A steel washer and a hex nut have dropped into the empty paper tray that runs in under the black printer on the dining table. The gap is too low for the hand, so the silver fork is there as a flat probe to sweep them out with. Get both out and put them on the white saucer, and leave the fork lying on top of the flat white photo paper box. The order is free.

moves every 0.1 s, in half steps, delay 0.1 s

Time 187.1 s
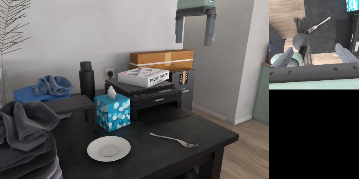C518 R546512407500600500449500586110e634474401

hold
R500504500
R500514500e500514500
R500528500e500532500
R500540500e500542500
R500550500e503542500
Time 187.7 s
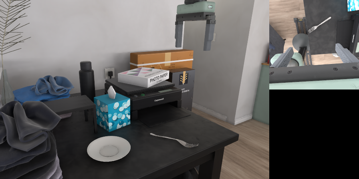C518 R546520407500600500449500586110e634479401

R500552500e503540500
R500546500e501540498
R500540500e500540500
R500538500e500540500
R500538500e500540500
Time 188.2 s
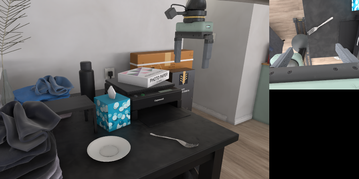C518 R546531407500600500449500586110e634490401

R500538500e500540500
R500538500e500540500
R500538500e500540500
R500540500e500540500
R500534500e499540502
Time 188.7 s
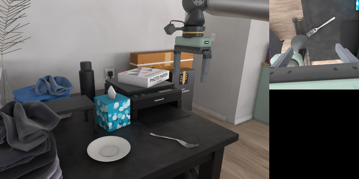C518 R546542407500600500449500586110e634501401

R500522500e497536500
Re497520500
hold
hold
hold
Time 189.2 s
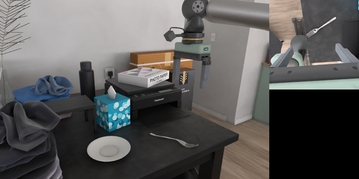C518 R546544407500600500449500586110e634506401

R500502500
R501506498500502500494
R504518498499514504500
R508532496499526509487
R511540495497530510500
R509544494497534510479
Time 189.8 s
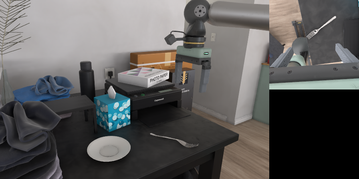C518 R547549406496600499461499592110e640505399

R509544494497534510500
R509546494497534510493
R508546496498534513500
R508548496500532514493
R508548496500532514500
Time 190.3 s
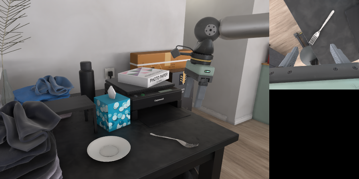C518 R549562405484599500493498600075e649503395

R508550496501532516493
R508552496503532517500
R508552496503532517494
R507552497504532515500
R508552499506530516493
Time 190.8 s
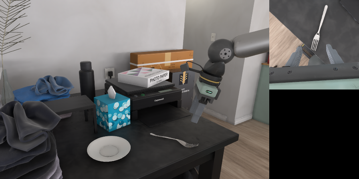C518 R551577404471595509524498597062e657502391

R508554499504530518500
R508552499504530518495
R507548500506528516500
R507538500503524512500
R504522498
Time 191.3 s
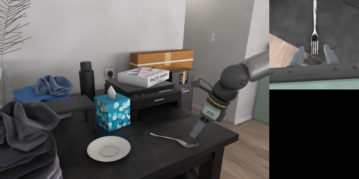C518 R554591403461589523550499587050e660502390

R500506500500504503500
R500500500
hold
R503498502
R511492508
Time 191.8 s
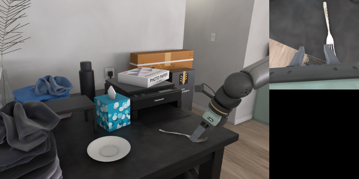C518 R554592403460588525553500585050e660502389

R523488519500498500500
R536492528
R542498535500496500500
R538508530
R526512521
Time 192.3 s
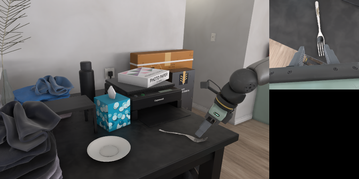C518 R562591410459588524551501586050e669503387

R513508509501500498500
hold
hold
hold
R497520500
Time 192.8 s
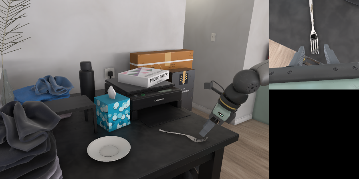C518 R565592412460588524551500586050e670503386

R497538500
R497544500
R500538500
R500522500
hold
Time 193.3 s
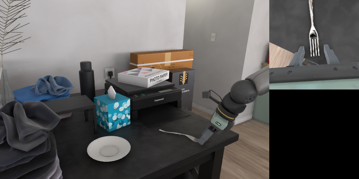C518 R564601412460588524551500586050e665502388

hold
R500500500500498500460
R500500500500498500460
R500500500500500500460
R500500500500500500477
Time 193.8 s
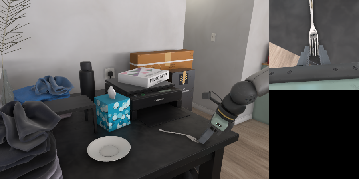C518 R564601412460588524551500586023e665502388

R500496500
R500484500
R495470504
R475468524501496506500
R453476548506492509500
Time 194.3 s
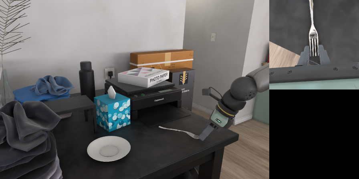C518 R562596414458588523549500587023e666503388

R444488558506490512500
R444494558506490512500
R453496548505492511500
R467498533504494508500
R486498517
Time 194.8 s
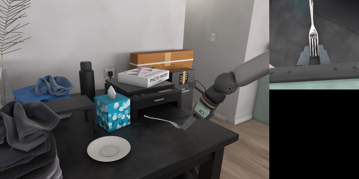C518 R548594428448582524542500591023e656502394

R497500505
hold
hold
R504500518501502496500
R511502540501504491500
R517502566503508485500
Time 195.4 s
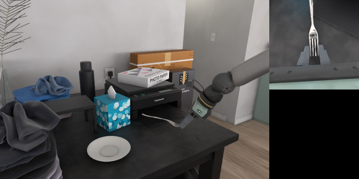C518 R549594431450583525543499590023e654502395

R520502586504512481500
R523504598507514480500
R525504599508516481500
R526502597510520483500
R526504597510522485500
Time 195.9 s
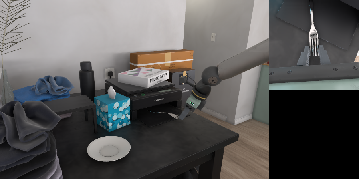C518 R556596458471589536554484583023e646504401

R526504595514522488500
R522506592513522489500e468510534
R508508582510516493500
R496510571506510495500
R482508549504504498500
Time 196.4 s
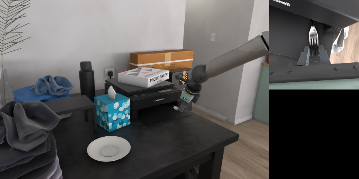C518 R560597480485587547564472571023e636507410

R478508534503496500500
R483504517503484500500
R489502505500474500500
R494500498500466500500
R493500495500464500500
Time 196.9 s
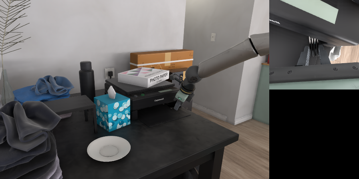C518 R555599486478586545551470581023e635508413

R491500491500464500500
R490500490499462502500
R488500489499462502500
R491500489500462500500
R491502489500462500500
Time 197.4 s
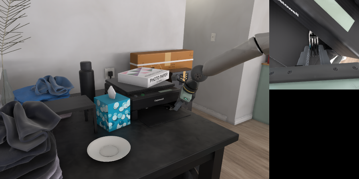C518 R553599484465586536523471593023e639507415

R493500490500462500500
R494500488500462500500
R493500485500462500500
R497502480500462500500
R499502474500464500500
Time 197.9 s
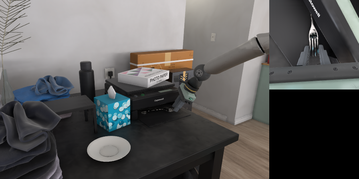C518 R551599480455587521489471595023e643508420

R505500462500474500500
R509500453500484500500
R513500451500492500500
R513500458
R507500473
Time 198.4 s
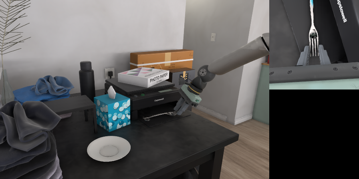C518 R553599469451586513472471592023e647505414

hold
hold
hold
R504484498494508498500
R508470496488518496500
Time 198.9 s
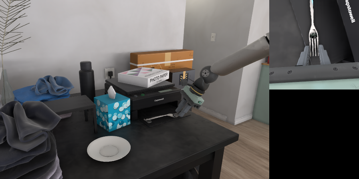C518 R554599467452587512473472592023e647505413

R504478491485526497500
R501496488483532500500
R495504487483534503500
R493504485483534503500
R487504483483532503500
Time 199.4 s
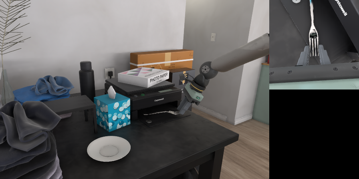C518 R554596463456589512503488599023e647505410

R486504482483532503500
R482502484485534504500
R479500485485534504500
R474498484485534504500
R470500486487534505500
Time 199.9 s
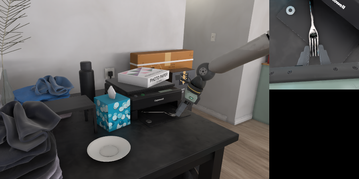C518 R549596459457589512531502595023e644505410

R468500487487536505500
R465500487488536506500e485504511
R461500486488536506500e480506510
R459500488490536507500
R453500486491536509500
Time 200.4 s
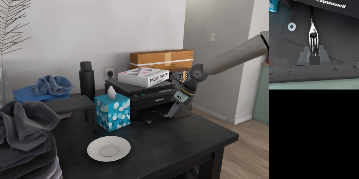C518 R538596455457589517563516576023e639506412

R451502489493536507500
R447502494493536507500
R446502496493536507500
R447500499493538507500
R443500504495536507500
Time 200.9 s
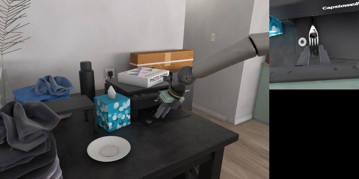C518 R525597454459588524582524551023e627510412

R444502516495532507500
R447504529495528507500
R462506536498518503500
R477508535499510502500
R497504525500514500500
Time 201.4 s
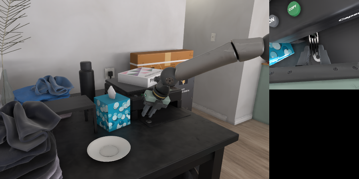C518 R512598461462587531591529528023e615516415

R509500511502524501500
R512498501502532501500e492500484
R513500502500534500500
R513500502500536500500
R510500500500536500500
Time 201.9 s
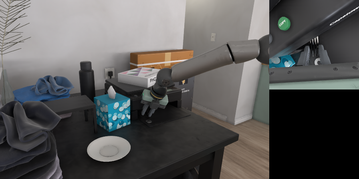C518 R515598463471587540595530504023e612517411

R508500499501536498500
R507500500501536498500
R508500499500534500500
R508500499500534500500
R508500499500536500500
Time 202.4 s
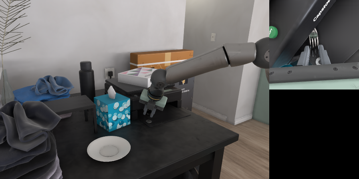C518 R517598462487587547591529472023e606520407

R506502499500536500500
R507500497500536500500
R509500494500534500500
R514500490501534498500
R519500484501534498500
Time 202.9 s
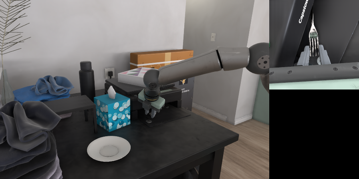C518 R519598461503587549576529442023e600524404

R524500473500526500500
R530500465500514500500
R533500464
R527500470
R516498482
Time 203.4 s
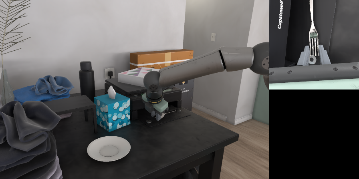C518 R527598453511587548566529431023e603521399

hold
hold
hold
hold
Re495502487
Re491506471
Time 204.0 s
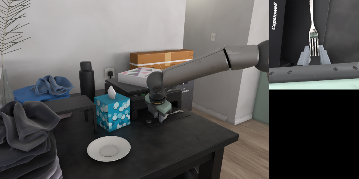C518 R528598452512587548566529431023e604521398

Re490508466
Re488508465
Re487510463
Re487512463
Re488512465
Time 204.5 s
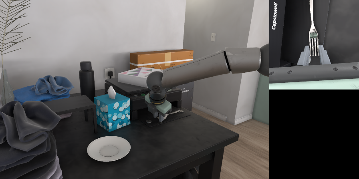C518 R528598452511587548566529431023e601523388

R497490500497498498500
R496472499492496494500
R498446499490490490500
R503422490492480487500
R508408486492476487500
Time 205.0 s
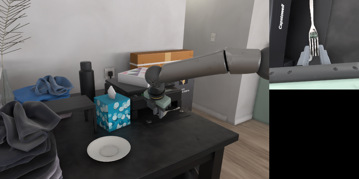C518 R527590451513589543572521434023e601522389

R513404485493474485500
R515402489493472485500
R517400490495472487500
R514406500495472487500
R509416511497470488500
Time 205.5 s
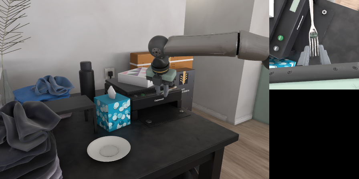C518 R531563448514590542589508454023e607518392

R501434533497468490500
R493452551497466493500
R484474570499466494500
R478492585500464497500
R476504596500464500500
